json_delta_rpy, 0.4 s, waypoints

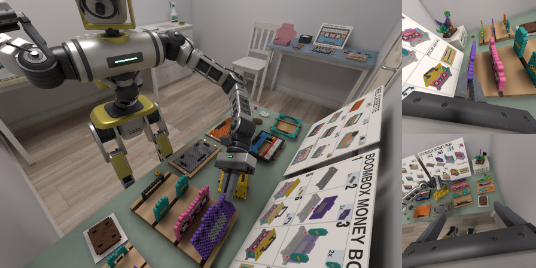R 248 -255 1196, 64 23 -73, 26 -96 -8, 110. L 583 31 875, 46 -74 -49, -83 -16 -53, 9. Base. Camera 749 -209 1325, -59 50 -64, 63 77 3

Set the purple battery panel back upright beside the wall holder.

{"right": {"position": {"x": 0.0, "y": 0.1, "z": 0.0}}, "left": {"position": {"x": 10.9, "y": 3.9, "z": 1.5}, "rotation": {"roll": -7.4, "pitch": 16.1, "yaw": 1.4}, "grip": 0.00}, "base": {"forward": -0.2, "left": -0.1, "turn_left": 0.0}}
